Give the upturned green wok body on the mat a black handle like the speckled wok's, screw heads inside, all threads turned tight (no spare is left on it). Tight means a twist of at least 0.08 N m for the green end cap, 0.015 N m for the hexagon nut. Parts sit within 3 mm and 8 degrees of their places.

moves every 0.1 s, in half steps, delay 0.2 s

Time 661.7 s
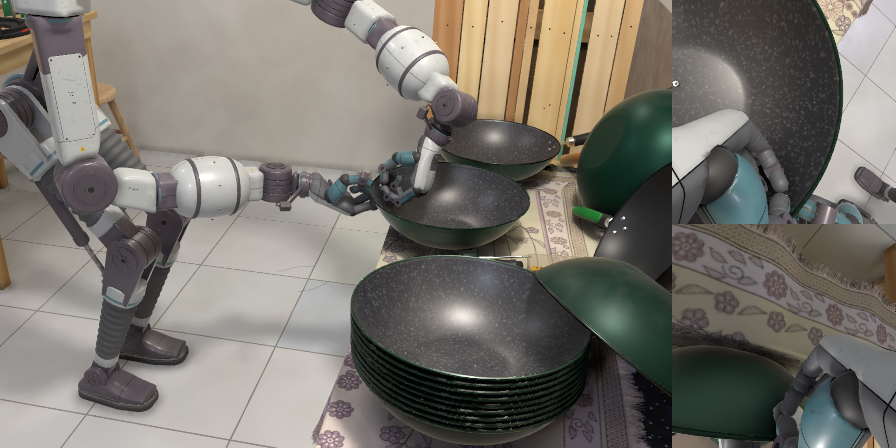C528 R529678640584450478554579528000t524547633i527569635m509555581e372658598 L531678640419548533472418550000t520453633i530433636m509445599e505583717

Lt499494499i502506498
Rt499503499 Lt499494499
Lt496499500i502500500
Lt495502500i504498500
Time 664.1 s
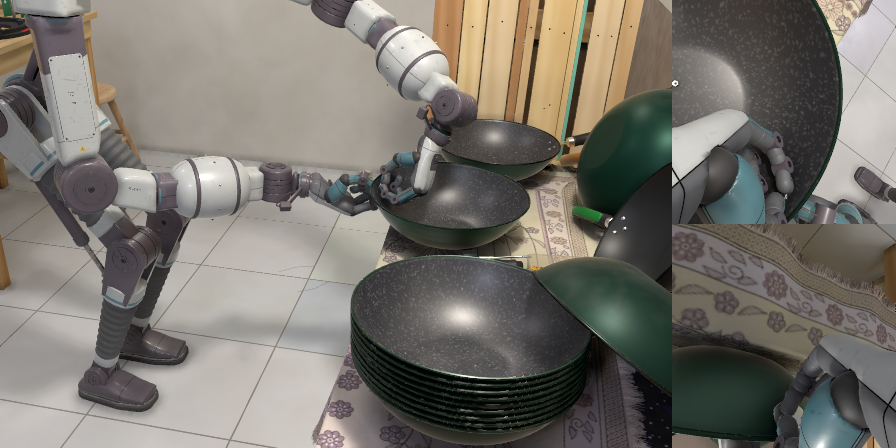C528 R529678640584450478554579528000t524547633i527569636m509555581e372658598 L531678640419548533472418550000t517450633i534436635m508444600e505583717

Lt497504500i502496500
Lt503506500i497494500
Lt508507500i492494500
Lt511506500i491495500
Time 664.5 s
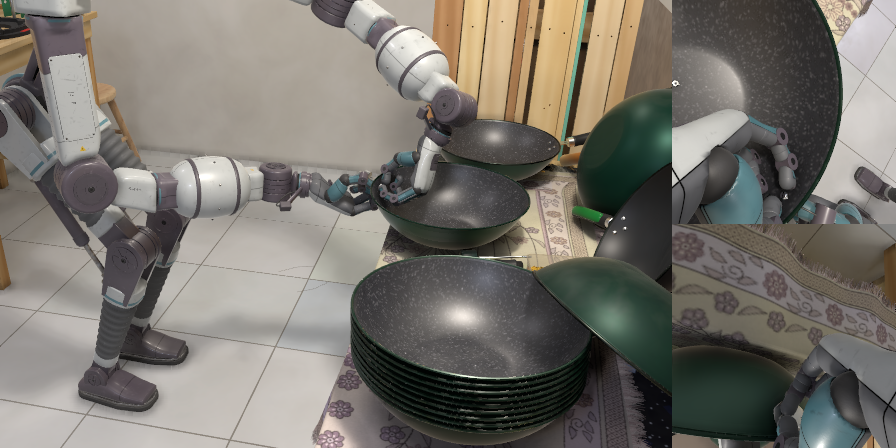C528 R529678640584450478554579528000t524547633i527569636m509555581e372658598 L531678640419548533472418550000t513454633i537432635m508444600e505583717

Lt508502500i493499500
Lt505497499i497503499
Lt502493499i500507499
Lt501492498i501507498
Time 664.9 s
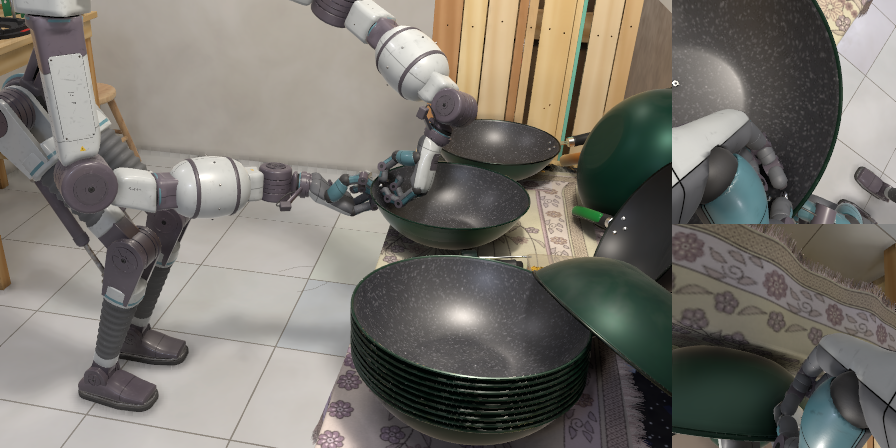C528 R529678640584450478554579528000t524547633i527569636m509555581e372658598 L531678640419548533472418550002t524458633i527428635m508444600e505583717

Lt500494499i501506499
Lt499495498
Lt498495498
Lt497494498i502506498
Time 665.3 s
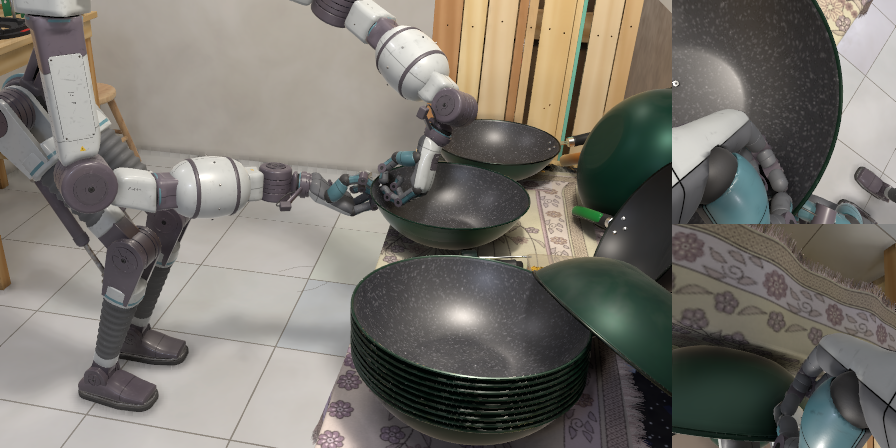C528 R529678640584450478554579528000t524547633i527569636m509555581e372658598 L531678640419548533472418550000t524455633i528431636m508444600e505583717

Lt497494498i503506497
Lt497493498i504507497
Lt497493498
Lt498493498i501507497
